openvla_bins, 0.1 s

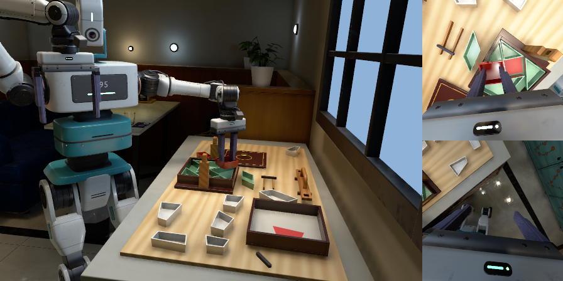R -380 -68 902, -4 96 28, -78 14 -61, 128. L 60 78 1277, -3 96 28, -86 12 -50, 38. Base. Camera 519, 4 -96 -27

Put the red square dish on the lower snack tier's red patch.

128 128 128 128 128 128 255 113 129 123 127 124 126 96 128 128 128
